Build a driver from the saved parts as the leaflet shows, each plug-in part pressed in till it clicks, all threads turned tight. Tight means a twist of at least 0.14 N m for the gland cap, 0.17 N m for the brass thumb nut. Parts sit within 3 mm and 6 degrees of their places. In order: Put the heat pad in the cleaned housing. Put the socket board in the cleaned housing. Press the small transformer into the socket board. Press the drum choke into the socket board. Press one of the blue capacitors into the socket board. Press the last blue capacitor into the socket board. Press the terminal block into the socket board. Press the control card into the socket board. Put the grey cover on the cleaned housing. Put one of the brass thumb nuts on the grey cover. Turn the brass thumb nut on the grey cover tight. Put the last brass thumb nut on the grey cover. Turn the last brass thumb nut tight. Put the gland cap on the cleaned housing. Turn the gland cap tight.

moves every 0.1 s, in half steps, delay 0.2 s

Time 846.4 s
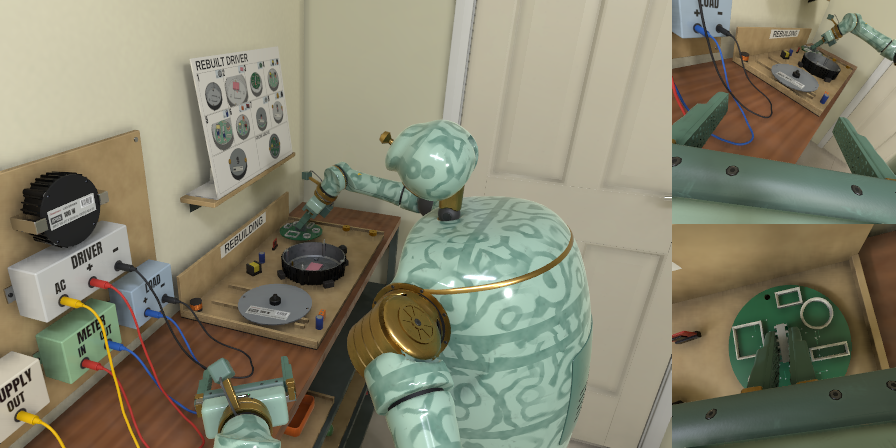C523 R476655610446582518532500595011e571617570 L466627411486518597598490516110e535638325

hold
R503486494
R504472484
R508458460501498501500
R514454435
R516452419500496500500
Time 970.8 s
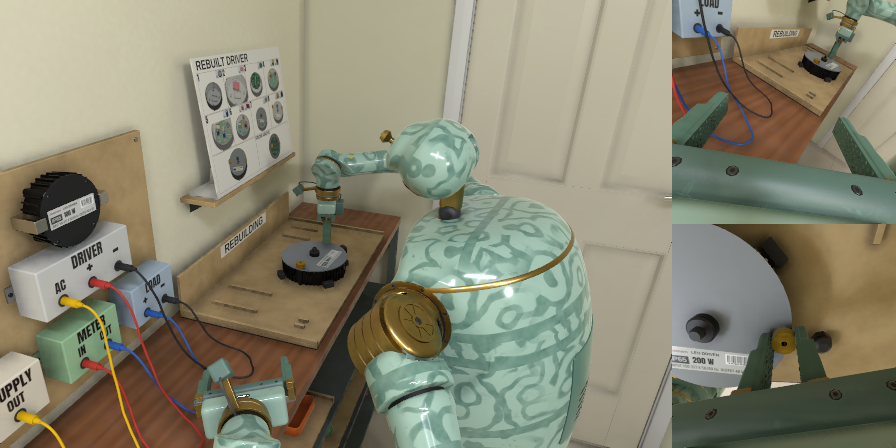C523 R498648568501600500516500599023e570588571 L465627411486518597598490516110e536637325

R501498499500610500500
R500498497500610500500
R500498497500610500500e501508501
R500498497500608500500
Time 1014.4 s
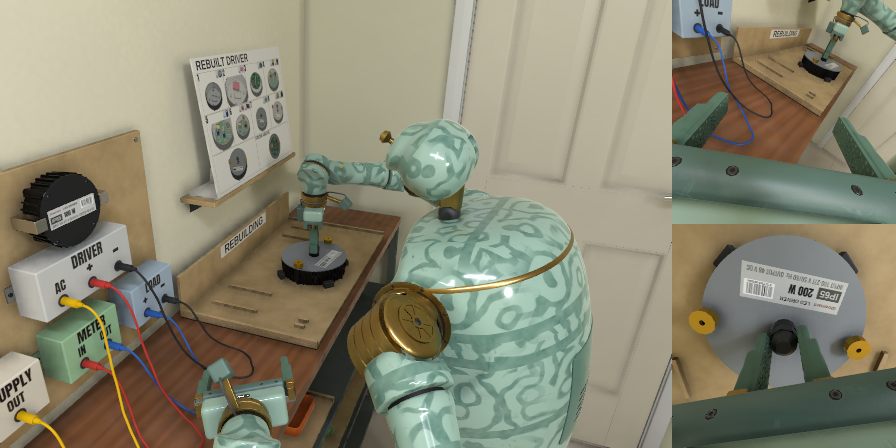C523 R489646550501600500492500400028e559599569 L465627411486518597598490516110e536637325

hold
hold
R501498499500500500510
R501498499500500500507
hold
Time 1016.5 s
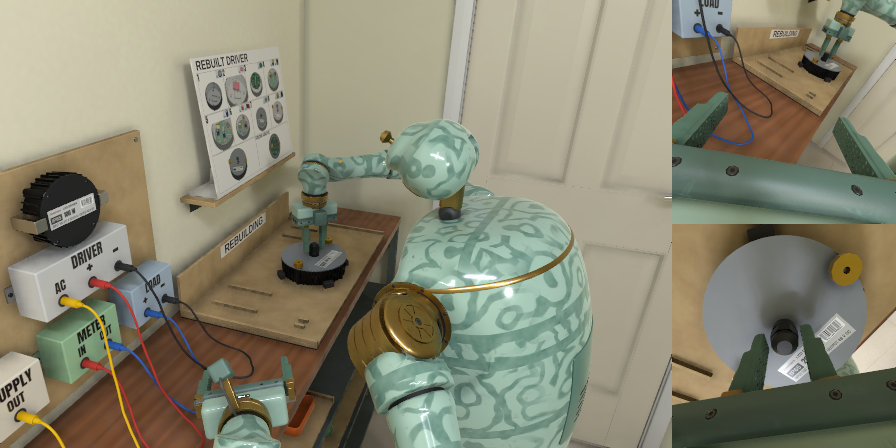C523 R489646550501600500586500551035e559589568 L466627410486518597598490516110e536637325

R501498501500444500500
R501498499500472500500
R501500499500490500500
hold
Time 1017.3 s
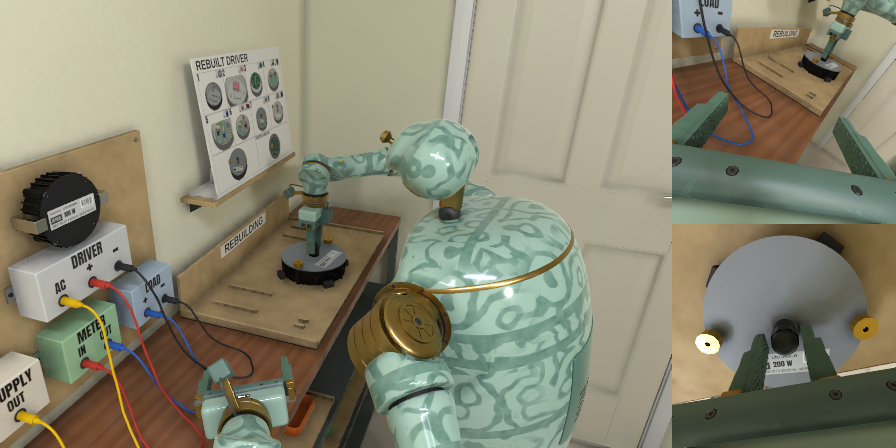C523 R489646550500600500535500594035e560587568 L465627410486518597598490516110e536637325

hold
R500502500500508500500
R500510500500524500500
R500512500500550500500
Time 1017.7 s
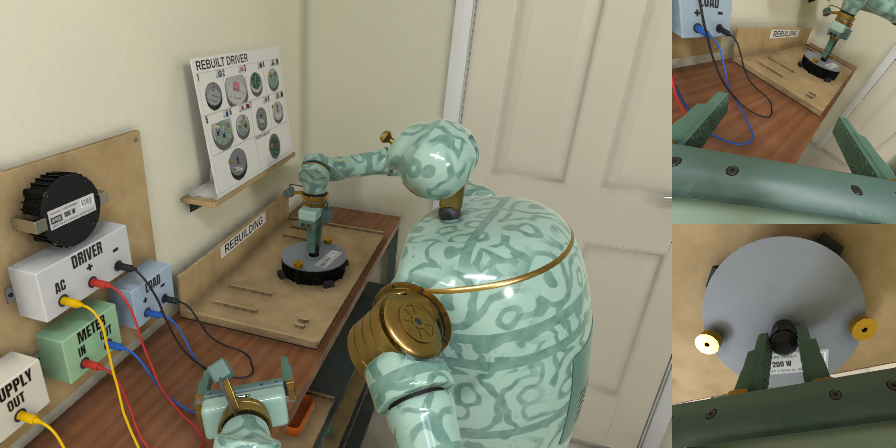C523 R489646550500600500535500594027e559587568 L465627410486518597598490516110e536637325

R500512500500578500500
R500512500500596500500
R500512500499602501500
R500512500499604501500
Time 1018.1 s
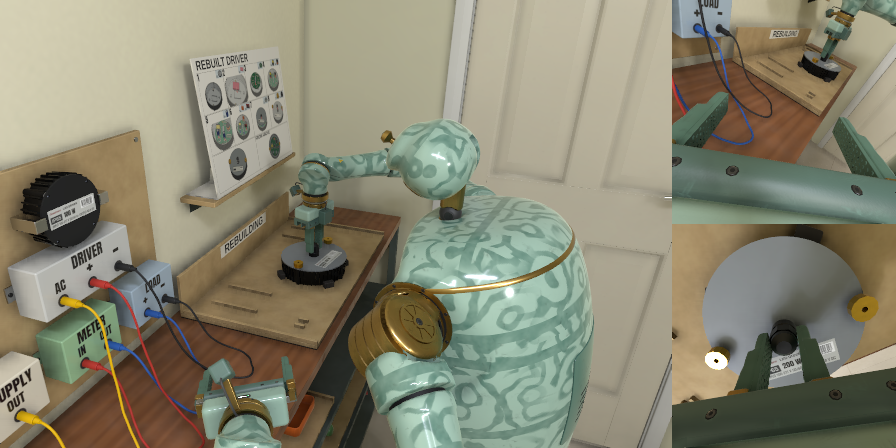C523 R489646550500600500566500575027e559588568 L466627410486518597598490516110e536637325

R500512500499604501500e499514501
R500512500499604501500
R500512500499604501500
R500512500499604501500
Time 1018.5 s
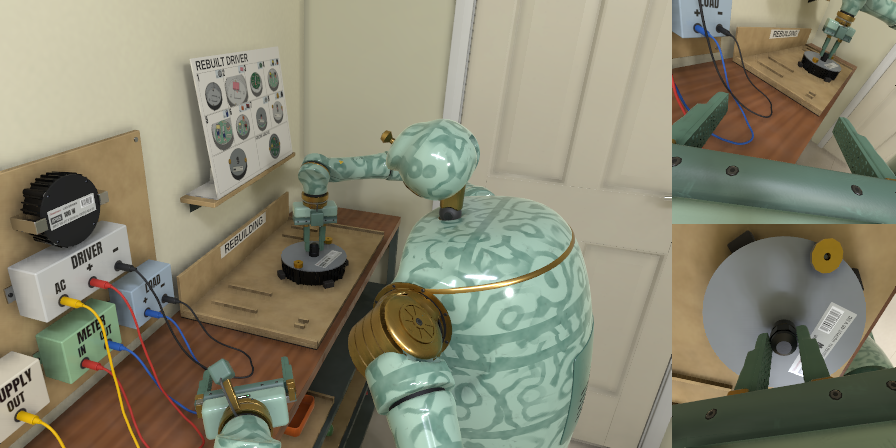C523 R489646550500600500600500509027e559591568 L466627410486518597598490516110e536637325

R500512500499604501500
R500512500499604501500
R500512500499604501500
R500512500499582501500
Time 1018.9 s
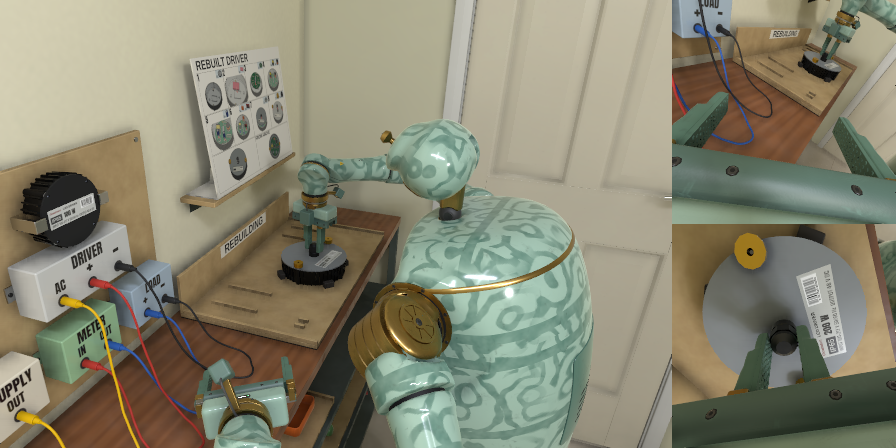C523 R489646550501600501578500437027e559594568 L466627410486518597598490516110e536638325

R500512500499542501500
hold
hold
R500504500
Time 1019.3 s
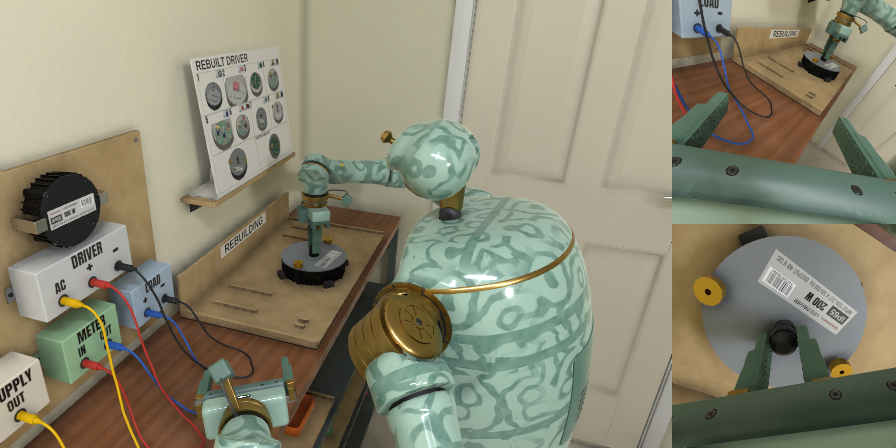C523 R489646550500600500533500406027e559597569 L466627410486518597598490516110e536638325

R500500500500502500510
R500498500
hold
hold
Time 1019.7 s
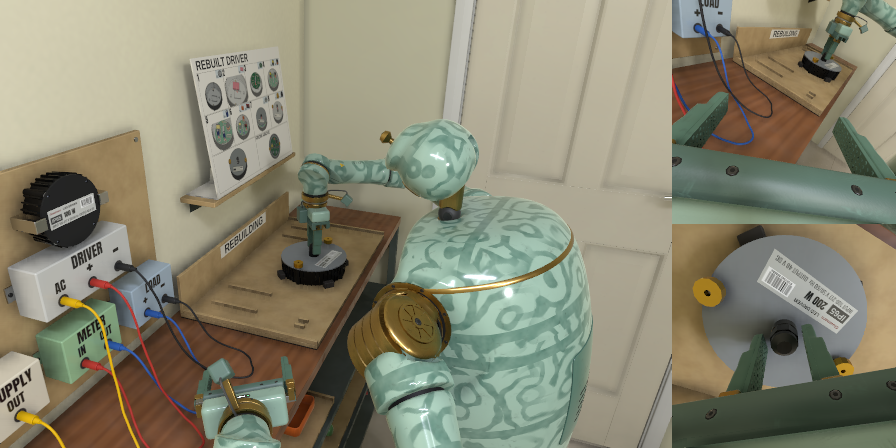C523 R489646550500600500532500405037e559597569 L465627410486518597598490516110e536638325

hold
hold
R501484499
R506468497
R518452490
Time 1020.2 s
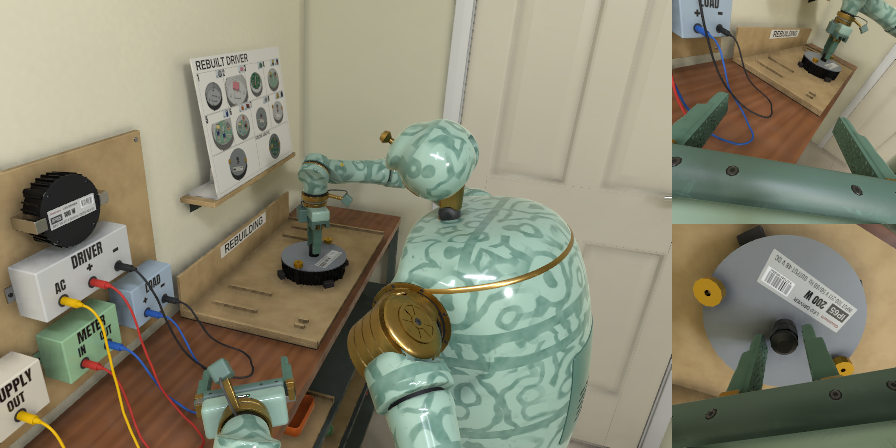C523 R489646550500600500532500405037e559597569 L465627410486518597598490516110e536638325

R535442482500502500523
R554440472
R566442462
R571446455
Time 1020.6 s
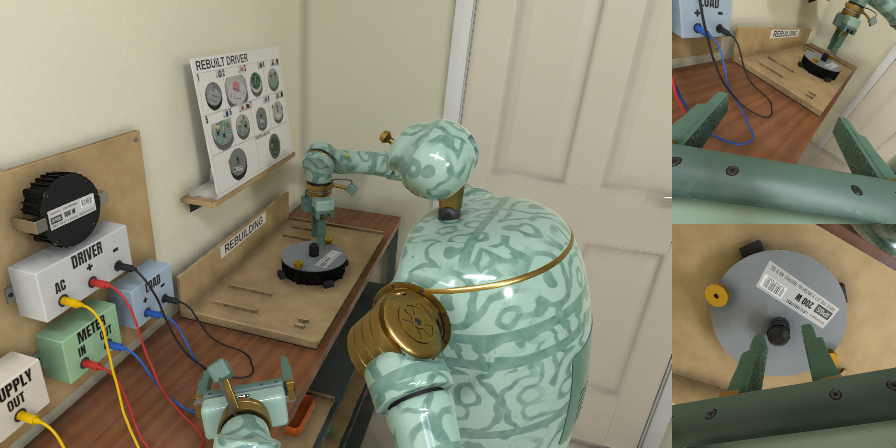C523 R493636548500600500531500405045e562592569 L465627410486518597598490516110e536638325

R572450453499500499500
R569456456
R565464460
R552476467
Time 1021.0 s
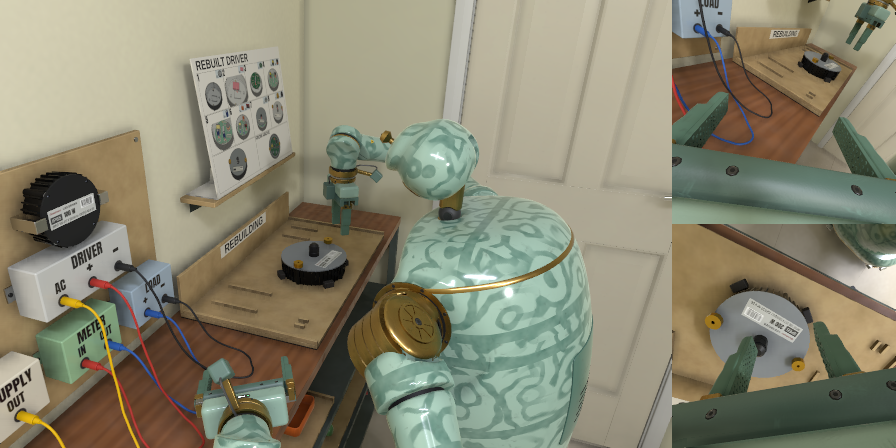C523 R508624539499600500531501405060e571587571 L466627410486518597598490516110e535638325

R535484479499498499500
R517492489
hold
hold
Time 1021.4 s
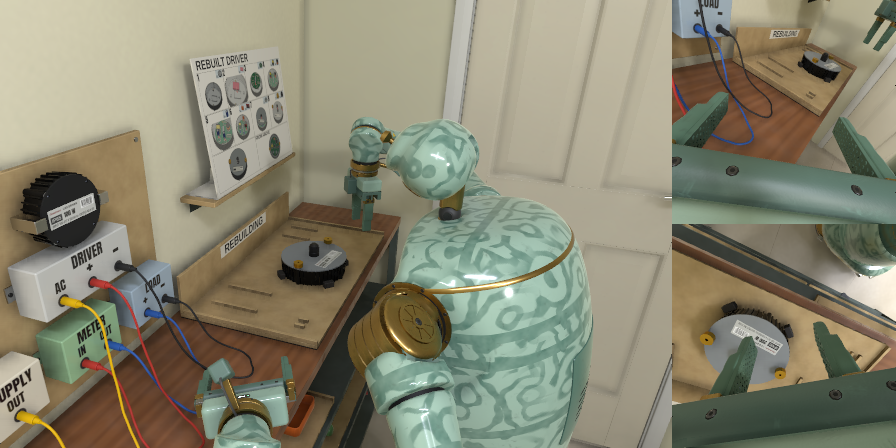C523 R519618533499600500531500405060e576585571 L466627410486518597598490516110e535638325

hold
hold
hold
hold
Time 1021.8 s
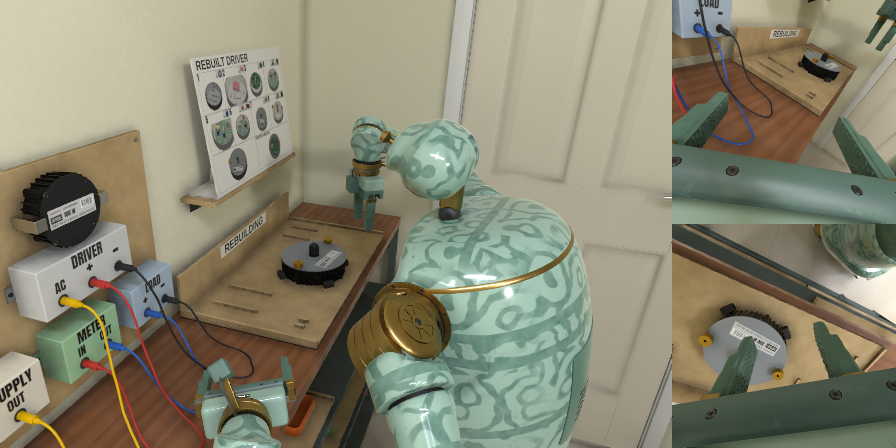C523 R520618532500600500532500405060e577585571 L466627410486518597598490516110e536638325

hold
hold
hold
hold
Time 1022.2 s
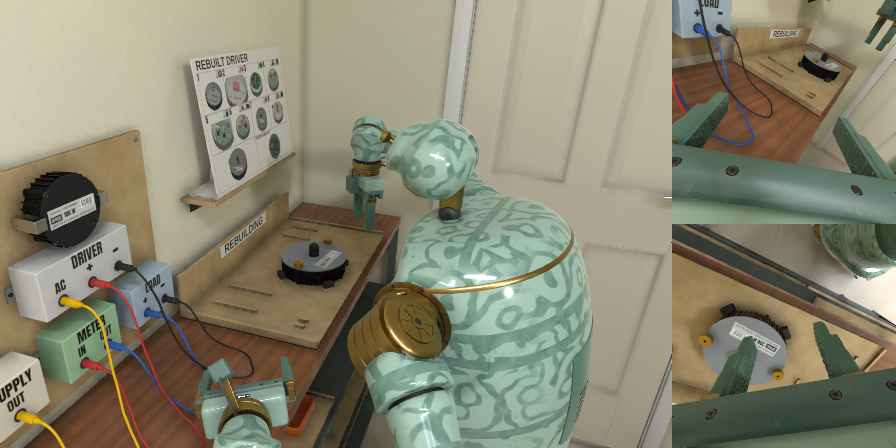C523 R520618532500600500532500405060e577585571 L466627410486518597598490516110e536638325

hold
